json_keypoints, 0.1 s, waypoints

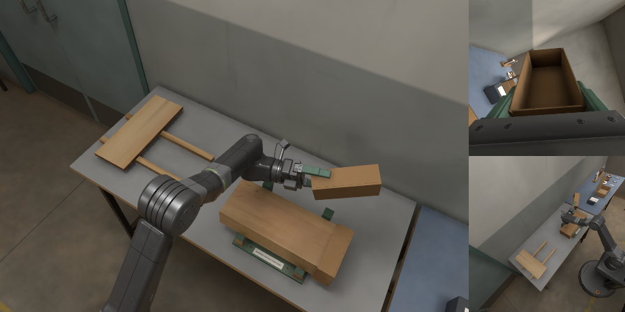R 725 -264 354, 15 -96 21, -31 16 94, 92. Base. Camera 162 -303 1148, 51 31 -80, 51 -86 0
{"arm": {"points": [706.6, -148.5, 328.1, 742.0, -273.2, 301.3, 707.7, -255.3, 406.3]}, "base": [0.0, 0.0, 0.000]}

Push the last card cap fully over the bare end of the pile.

{"arm": {"points": [660.8, -109.7, 322.4, 693.4, -237.1, 312.0, 701.3, -196.2, 413.4]}, "base": [0.2, -0.2, 0.000]}
